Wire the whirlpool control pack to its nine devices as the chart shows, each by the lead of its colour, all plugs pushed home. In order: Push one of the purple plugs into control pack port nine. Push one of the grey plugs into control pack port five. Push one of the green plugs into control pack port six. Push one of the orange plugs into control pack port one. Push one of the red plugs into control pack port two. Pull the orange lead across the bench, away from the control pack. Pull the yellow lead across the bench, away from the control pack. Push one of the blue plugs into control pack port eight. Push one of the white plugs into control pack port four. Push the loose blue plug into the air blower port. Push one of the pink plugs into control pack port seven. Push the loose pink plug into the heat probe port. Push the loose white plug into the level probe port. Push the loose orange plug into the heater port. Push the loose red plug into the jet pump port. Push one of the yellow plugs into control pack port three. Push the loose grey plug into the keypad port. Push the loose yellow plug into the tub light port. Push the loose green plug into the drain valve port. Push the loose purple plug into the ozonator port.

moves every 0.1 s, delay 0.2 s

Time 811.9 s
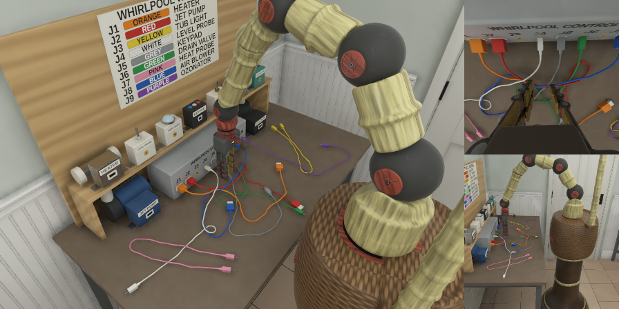C540 R497712479500600501562499579036e530551437

R502498498
hold
hold
B500498498
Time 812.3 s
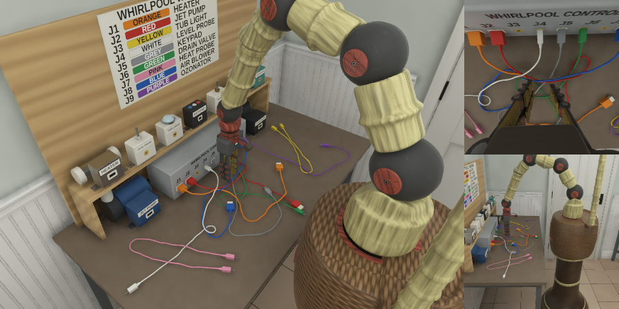C540 R498712478500600501562499579036e530550436

B499491494
B497480487
B495469480
R503499503 B493460474
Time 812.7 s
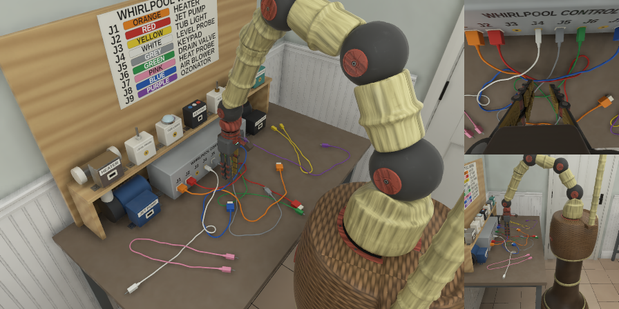C540 R500712480501600501563499578036e533550441

B491453469
B490448465
B490445463
B490444462
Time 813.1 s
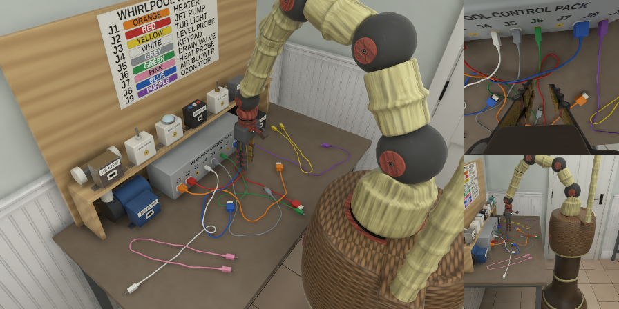C540 R523712505501600500569499572036e551550461

B490446463
B491450466
B492456471
B494463476
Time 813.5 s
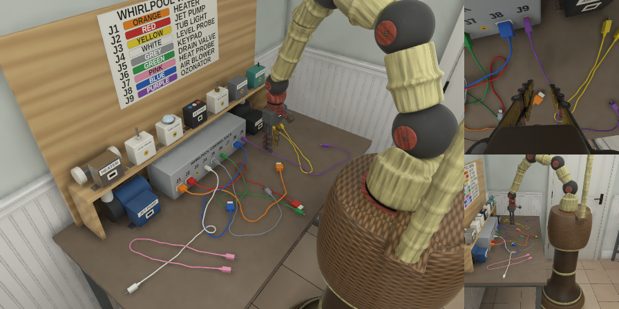C540 R551712530500600500576500564036e573550482

B496473482
B498484489
hold
hold
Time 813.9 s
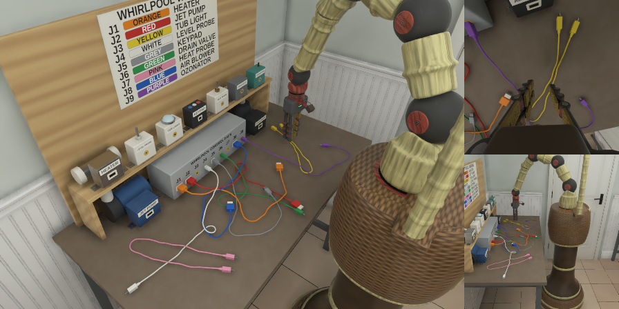C540 R566712541500600500580500560036e586550493

hold
hold
hold
hold
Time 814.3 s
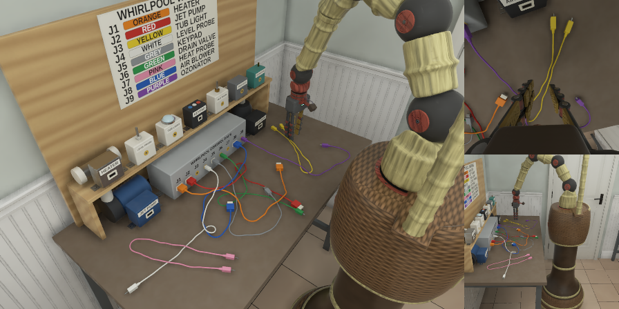C540 R566712541501600500580499560036e586550493

hold
hold
R495498492500501500500
R490498485
